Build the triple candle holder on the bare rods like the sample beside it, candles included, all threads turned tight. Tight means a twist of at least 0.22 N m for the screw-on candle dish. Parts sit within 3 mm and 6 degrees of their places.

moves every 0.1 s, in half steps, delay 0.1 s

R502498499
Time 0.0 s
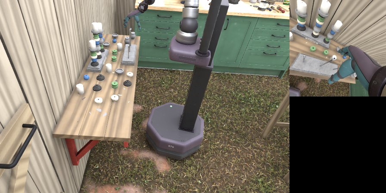C540 R488650622500600500403500526096t515488623i521606624m504606625r487607622l472604602e582541606

Rm500498500
Ri498500500m500481499r500489501l500498501
Ri496500500m500456485r500458494l502476507
Ri495500500m502444462r502436467l506446496
Rm502458456r503448447l507438468
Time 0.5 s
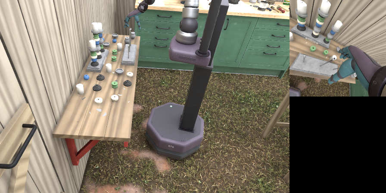C540 R488650622500600500403500526081t515488623i517606624m504562610r488564614l474578609e582541605

Ri498500500m502482468r502476456l504462454
Rm501496486l502488462
Rm500499494l500500484
Rm500500496r500501495l501500494
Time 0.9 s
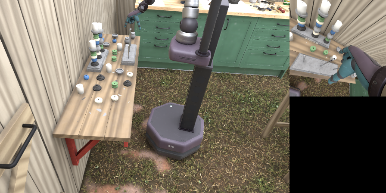C540 R488650622500600500403500526072t515488623i516605624m506544578r490540571l478539563e582541605

R502496499m500500497r500500498
R502488499r500500498e500488500
R503472501r500500498e498472501
R503458501r500500498e498456501
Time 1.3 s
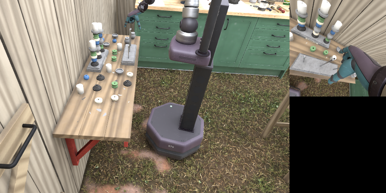C540 R488648622500600500403500526072t515488623i516605624m506544575r490540567l479539559e582540605

R503444501e504448500
R502436499e508446499
R502434499e508446499
R502440499e504446499
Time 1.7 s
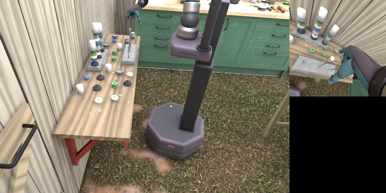C540 R488639622500600500403500526072t515488623i516605624m506544575r490540566l479539559e583533605

R502446499e500448500
R500448500e500448500
R500450500e498450501
R502450499e500450500
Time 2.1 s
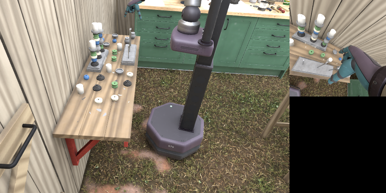C540 R488628622500600500403500526072t515488623i516605624m506544575r490540566l479539559e584522605

R502450499e500450500
R502450499e500450500
R502450499e500450500
R502450499e500450500
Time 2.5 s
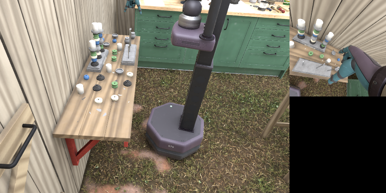C540 R488620622500600500403500526072t515488623i516605624m506544575r490540566l479539559e583513605

R503450501e500450500
R503452501e498450501
R503458501e493450503
R502472499e490460502
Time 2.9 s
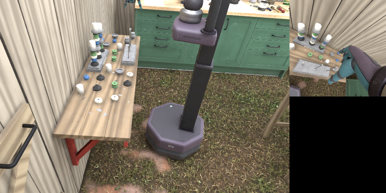C540 R488613622500600500403500526072t515488623i516605624m506544575r490540566l479539559e583507605

R502486499
hold
hold
R497502493498502501500t500503501i500497501
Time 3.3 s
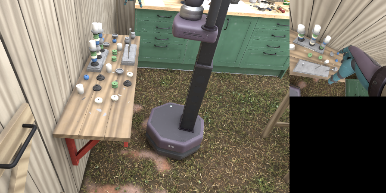C540 R488610622500600500403500526072t515488623i516605624m506544575r490540566l479539559e582502606

R494510483496506501500t500512501i500489501
R487522471493510503500i500489501
R481534460491512504500t500513500i500488500
R477542455491512504500t500505501i500494501m500500499
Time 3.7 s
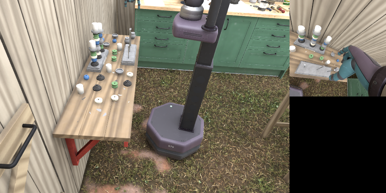C540 R487613619499600497404500529055t515499624i516594625m506544575r490540566l479539559e579501604

R476544454491510504500t501521500i501478500m500500497r500501498l500501498
R476544454491508504500t500510500i500491500m500500499r500500499l500501500
R478542453489506504500t501521498i501481498m500500498r500500498l500501498
R474546448487506505500t499491500i499511500m500500502r500500501l500500501
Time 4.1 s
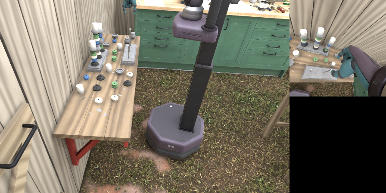C540 R481622609497599490406500535029t516516625i516577625m506544573r490540565l479540558e563501596

R467558436486506508500t499489500
R459572421484506508500i499514500
R455582410482508509500e378542461
R452586409480510510500e379554465
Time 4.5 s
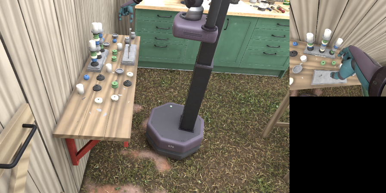C540 R476631599493598482408500538045t515506625i515588626m506544575r490540566l478540559e550503591

R454586408480514510500e382562459
R454588408480518510500
R456586408483526511500
R457588409483534511500
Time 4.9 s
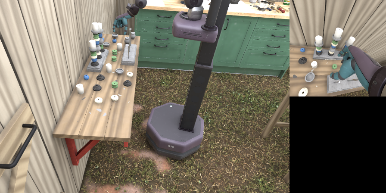C540 R467646582485595471411500546046t515505625i515589625m506544575r490540566l478540559e530513584

R458584413485538512500
R463580420485542512500
R465572426488544513500
R469568430488546513500
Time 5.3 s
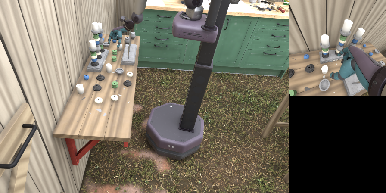C540 R458662565470590468426500568046t515505625i515589625m506544575r490540566l478540559e512531564

R470564432490546512500
R471564434490546512500
R471562434492546512500
R472564433492546514500
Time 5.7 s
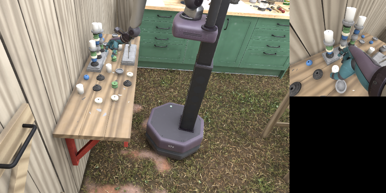C540 R452672555457586471444500583046t515505625i515589625m506544575r490540566l478540559e508542552

R472564433493546515500
R472568433493546515500
R472572432495544515500
R476572438496540512500
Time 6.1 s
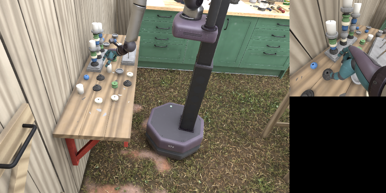C540 R445685542442580483472500596046t515505625i515589625m506544575r490540566l478540559e506562537

R486566452497530510500
R493552471498518507500
R498530488
hold
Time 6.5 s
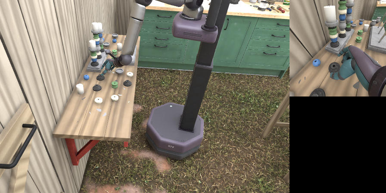C540 R443695536436577491486500599046t515505625i515589625m506544575r490540566l478540559e506576533

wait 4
R503498501
R503496501
hold
hold
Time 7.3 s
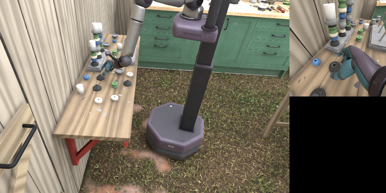C540 R443695536436577491485500599046t515505625i515589625m506544575r490540566l478540559e505576533

hold
R499508503
R495522504i500499500
R491540504t500505500i500494500m500500499r500500499
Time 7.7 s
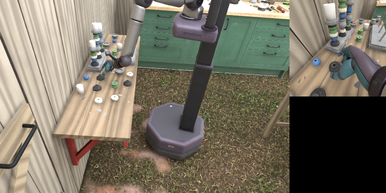C540 R442696536436577491485500599046t515505625i515589625m506544575r490540566l478540559e505576533

R490550502i500495500r501500500
R492546501i500495500r500500501
R494536500t501503500i500495500r500500501
R498520501t501503500i500495500m500500501
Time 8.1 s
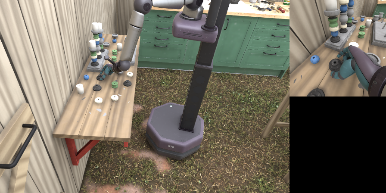C540 R440705536436577491485500599038t515510625i515582625m506544574r490540567l478540559e505586533

R501510502t500503500i500495500
Rt499503500i500495500
Rt499502500i500497500r500500499
Rt499507499i500493499m500500498r500500498l500500499
Rt500511499i501490499m500500497r500500497l501500497
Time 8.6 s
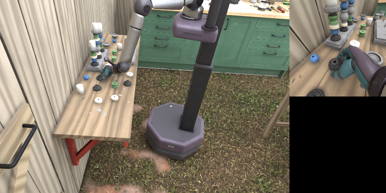C540 R440706536436576491485500599035t516512624i515578625m506544574r490540565l478540559e505587534

Rt499512499m500500497r500500497
Rt499513499i501488499m500500497r500500497
Rm500500497r500500497l500500498
Rm500500497r500500497l500500498
Ri500488498m500500497r500500497l500501498
hold
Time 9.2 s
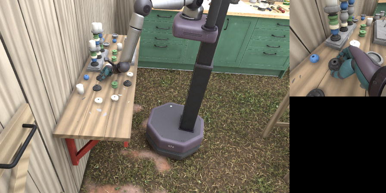C540 R440706536436576491485500599034t516512624i516578626m506544568r490540560l479540554e505587534

Rm500500497r500501497l500501498
hold
Rm500500497l500501498
R504498500m500500497r499501498l500501498
R504484500
R507464502
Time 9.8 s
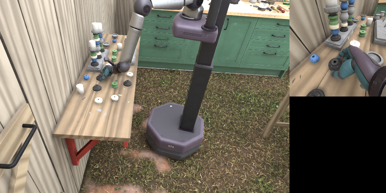C540 R440706536436576491485500599034t516512625i515577625m506544564r490541557l478542551e505587534

R512436508500502500500m500501499r500502499e502434499
R520416518e507410497
R532406539500504500500e508402503
R541408562
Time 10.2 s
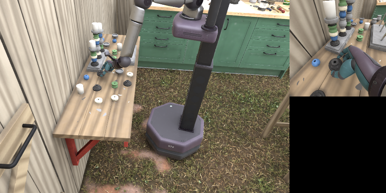C540 R443693538436577491486500599034t515512624i514577625m506545562r490543556l478542551e506573533

R547414583
R550422597
R552428602
R551430607
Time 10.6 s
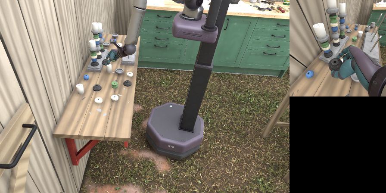C540 R450681551436577492487500599034t515512624i514577625m506545562r490543556l478542551e507560537

R551432607
R552432609500500500500
R553430606
R553430606
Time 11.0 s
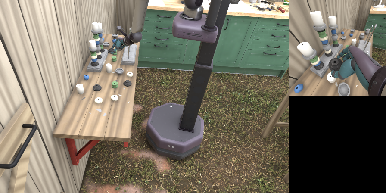C540 R459668572436577492487500599034t515512624i514577625m506545562r490543556l478542551e509543547

R554430603
R554430603
R555430605e531434563
R555430605500498500500e535436568
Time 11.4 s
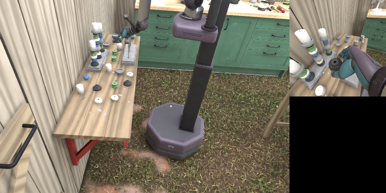C540 R468656590436577492487500599034t515512624i514577625m506545562r490543556l478542551e514531558

R556434607e537440574
R558440608e540444581
R560448612e537454586
R559458615e535466592
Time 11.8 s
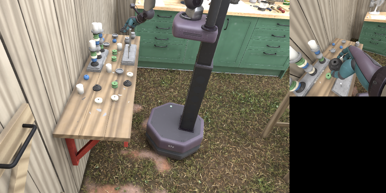C540 R478645608437577491486500599034t515512624i514577625m506545562r490543556l478542551e520521571

R560476618501500502500e522482597
R560496618t502513499e509502603
R560520618e493526610
R554536614e483544612
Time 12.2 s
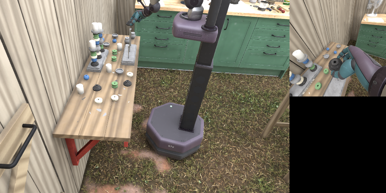C540 R487643628436577491486500599034t516512625i514577625m506545562r490543556l478542551e523520589

R548548604e478556605
R540552588e479560591
R528544562e483552567
R516534541
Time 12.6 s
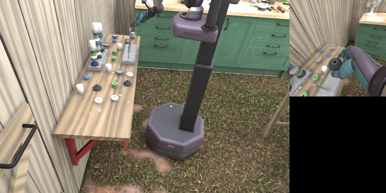C540 R494652645436576491486500599034t516512625i514577625m506545562r490543556l478542551e519530605

R508518521
R503508507
hold
hold
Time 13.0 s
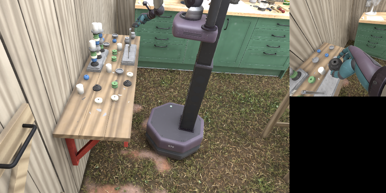C540 R495654647436576491486500599034t516512625i514577625m506545562r490543556l478542551e518533608

hold
Rt500513499
hold
hold
R501500497
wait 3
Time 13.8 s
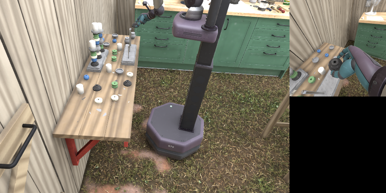C540 R495654647436576491486500599034t516512625i514577625m506545562r490543556l478542551e518533608

R487498499
R469500497
R457502493
R459506492
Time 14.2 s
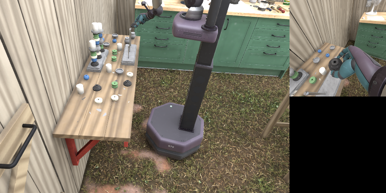C540 R491655647436576491486500599034t516512625i514577625m506545562r490543556l478542551e517533606

R470508494
R484510498
R494514500
R500520500t500513498i502487498
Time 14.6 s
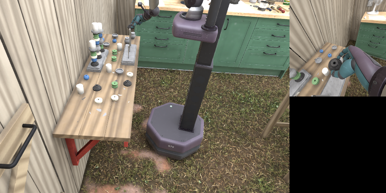C540 R486656646436576491486500599025t516518624i515571624m506545562r490543556l478542551e516534605

R502532499t499505499i501495500m500500501r500500501l500500501
R500544500t498506499m500499502r500499502l501499502
R501554504m500499503r500499503
R502564506t499509499i500498500e467568515
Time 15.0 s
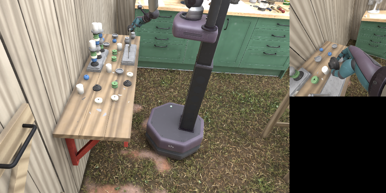C540 R486663645436576491485500599023t515517624i516566624m506544564r490542558l479541552e512541607

R502576506t501512498i500495499r500500501e463582514
R503560501t501510499i500493499m500501499r500500499
Rt500508499i500493499r500501498l500501499
R504508499t499499502i499501502m500499509r500498508l500498507
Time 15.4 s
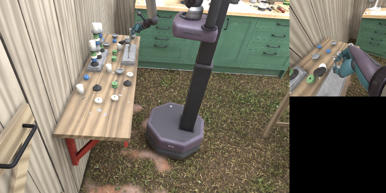C540 R486673646436576491486500599008t516529623i516561624m506544565r490542558l479541553e508551609

Rt499499502i499502502m500499510
Rt500500502i500500502
Rt500504500i500496500
Rt500506500i501494500
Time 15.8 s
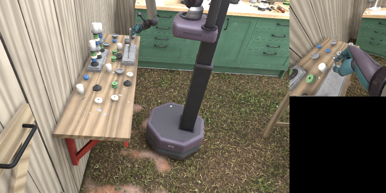C540 R486673646436576491486500599008t515530625i516561626m506544574r490540566l479539559e507552609

Rt500506500i501494500
Rt500505500i501495500
Rt500505500i500498500
Rt500505500
